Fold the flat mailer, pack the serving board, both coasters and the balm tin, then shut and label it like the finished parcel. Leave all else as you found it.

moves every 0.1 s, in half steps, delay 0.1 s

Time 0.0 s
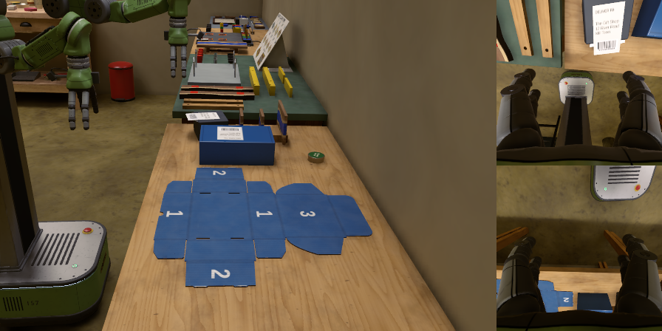C525 R382613569500600500488500599126t518426647i518574647m482574647r482426647e318577601 L440595656500600500512500401126t518574647i518426647m482426647r482574647e368548678

R497498501 L497498501
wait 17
R504498500 L495500504500496500500t500499500i500501500m500501500r500499500
R533494493t500506500i500494500m500494500r500506500 L483502518500472500500t500494500i500506500m500506500r500494500
R566490483503500499500t500512500i500489500m500489500r500511500 L471504532500448500500t500488500i500512500m500512500r500488500
R577488483505500498500i500489500m500489500r500511500 L467504539500434500500t500488500i500512500m500512500r500488500
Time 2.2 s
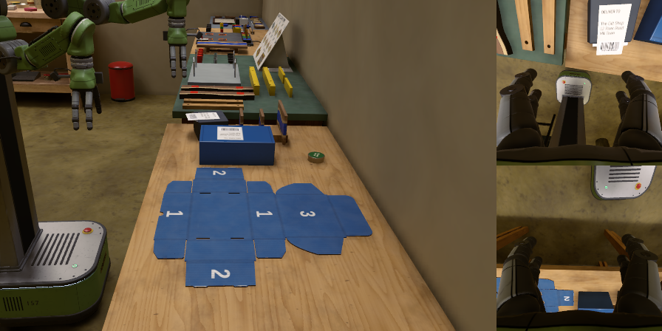C525 R387612568500600500488499599125t518429647i518570647m482570647r482430647e320577599 L438595658500600500525500403125t518570647i518430647m482430647r482570647e367549679

R570488488t500509499i500489499m500489499r500511499 L469504536499436502500t500491500i500511500m500511500r500489500
R549492497502498496500t500506500i500489500m500489500r500511500 L473504529499450502500t500494500i500511500m500511500r500489500
R527496505500498496500t500506500i500489500m500489500r500511500 L480502521501466503500t500495500i500511500m500511500r500489500
R510500510500498496500t500506500i500488500m500488500r500512500 L484502517501476503500t500495500i500511500m500511500r500489500
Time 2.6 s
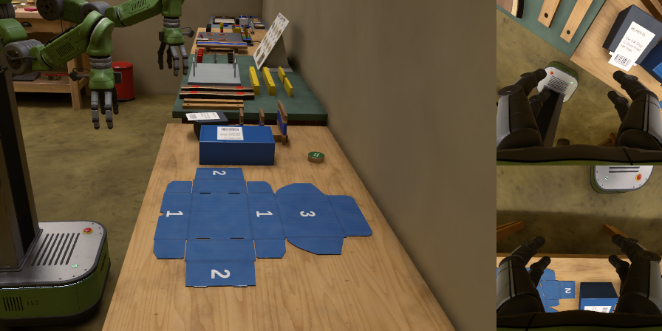C525 R401611565500600503487497599099t518441647i518556647m482556647r482444647e334575593 L433596665500600499561500421098t518558647i518444647m482444647r482556647e361554683

R505502516499498493500t500507500i500489499m500489499r500511499 L485500515499476502500t500494500i500511498m500511498r500489498
R504504530500496491500t500507500i500489494m500489494r500511494 L478502524498460504500t500493500i500511494m500511494r500489494e486500513
R508506543501494489500t500508500i500488489m500488489r500512489 L469504536499444506500t500492500i500512489m500512489r500488489e478492520
R508506552501494489500t500508499i500487485m500487485r500513485 L464506542498434508500t500491499i500513486m500513486r500487486e473490524
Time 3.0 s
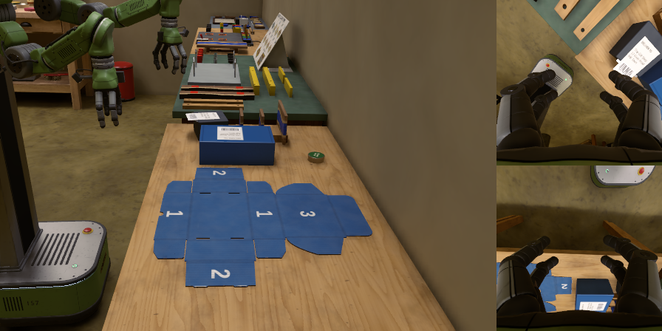C525 R402612570505600503485497599076t518450647i518542644m482542644r482458644e333578594 L429597669498600499579501439076t518551647i518459643m482459643r482541643e359555685

R507504554501494489500t500509495i500489489m500489489r500511489e492514507 L464506542496432507500t500491495i500511489m500511489r500489489e472492523
R507502554502494492500t500509492i500490494m500490494r500510494 L464504542496432507500t500491492i500510494m500510494r500490494e472496523
R507500554504496493500t500510488i500490498m500490498r500510498e495506504 L464506542498432508500t500491488i500510498m500510498r500490498e472500523
R506500551503496495500t500512488i500494499m500494499r500506499 L465506540498432508500t500488488i500506499m500506499r500494499e471500521
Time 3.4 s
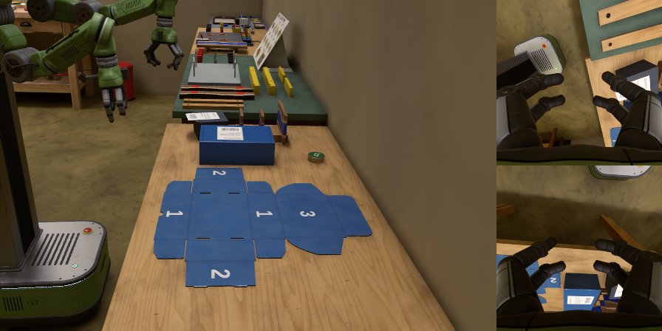C525 R405613580511599504481498598054t518460642i518529631m482529631r482471631e330582596 L423598676495600494597504477054t518540643i518471631m482471631r482529631e352554690

R506498553505496496500t500510492i500494500m500494500r500506500e496502503 L465504540498434508500t500490492i500506500m500506500r500494500e468498521
R506498553t500508496i500496500m500496500r500504500 L465506540498434508500t500491496i500504500m500504500r500496500e467502519
R504496552504500500500t500506499 L465506540496432507500t500492499
R504494552506500501500t500505500 L462508541498432508500t500493500
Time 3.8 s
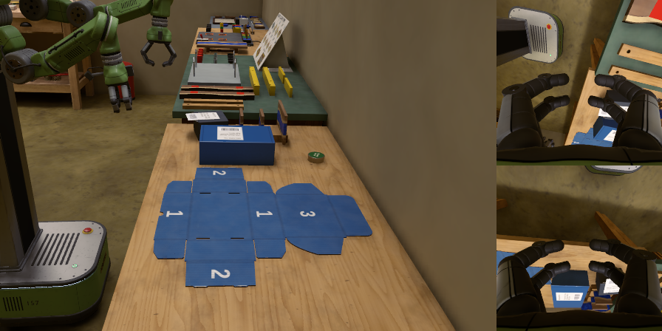C525 R406613592513599507478496598032t518473631i518521631m482521631r482479631e329583597 L415599685494599489594510531032t518527631i518479631m482479631r482521631e345555695

R504490552506500501500 L462506541498432508500e465508515
R501490553507502504500t500504499i500496498m500496498r500504498 L465506540498434508500t500500499i500502499m500502499r500498499
R501488553506502506500t500502500i500500499m500500499r500500499 L465506540498434508500t500498497i500506497m500506497r500494497
R500486550507502508500t500502499i500497499m500497499r500503499 L463508539498432508500t500500499i500501499m500501499r500499499
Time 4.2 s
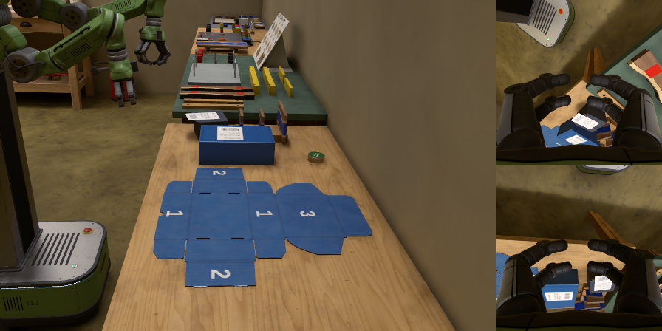C525 R407612602512599511479492597026t518478631i518520631m482520631r482480631e330583598 L409600693495599484572514568025t518521631i518480631m482480631r482520631e337557698

R498482549509504509500t500501500i500502501m500502501r500498501 L463506539496432507500t500498501i500498501m500498501r500502501
R497478548508506511500e511492501 L463506539496432507500e462510507
R494476545508506511500 L463506539498434508500t500499501
R493470542509506514500 L463504539498434508500
